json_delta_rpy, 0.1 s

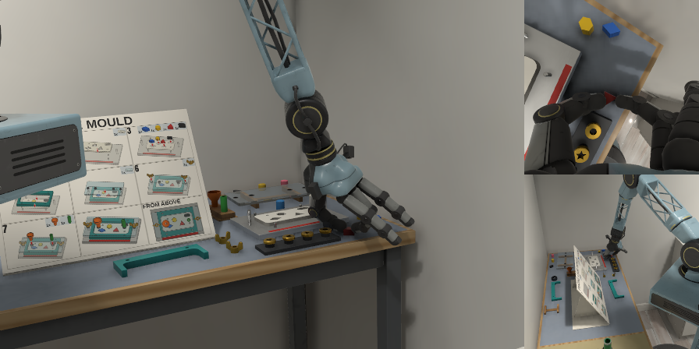R 755 -301 812, 32 -21 -92, -31 -94 11, 13, tips 0 -21 158, 30 120 160, 0 16 160, -30 120 160. Camera -428 -617 1198, 90 39 -21, 39 -92 -5

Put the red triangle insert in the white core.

{"arm": {"position": {"x": 0.0, "y": 0.0, "z": 0.4}, "grip": 0.00, "index": {"index_x": 0.0, "index_y": -2.8, "index_z": 2.0}, "ring": {"ring_x": 0.0, "ring_y": -2.8, "ring_z": 1.9}}}
